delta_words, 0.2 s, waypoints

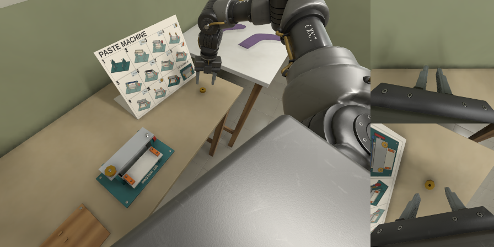R 95 519 617, 0 100 -1, 100 0 -5, 62. L -675 399 132, -54 58 61, 75 0 66, 21. Base. Camera 1390, 0 81 58, 100 0 0

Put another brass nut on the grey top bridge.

R right 3 down 16 away 5 tipaway 0 open 1 L right 0 B500500500
